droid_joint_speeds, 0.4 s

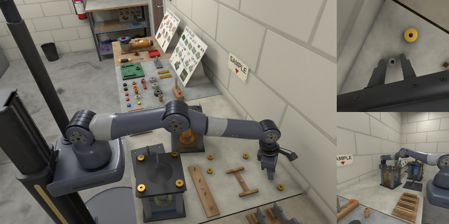R joints 18 85 11 -7 69 27, 764 -257 867, 20 -19 -96, -69 -73 0, 32. Torso joints 535. Base. Camera 257 -685 1652, 16 76 -63, 97 -24 -5

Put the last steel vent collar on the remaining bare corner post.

[0.00, 0.00, 0.00, 0.00, 0.00, 0.00, 1.00, 0.000, 0.000, 0.000, 0.000]
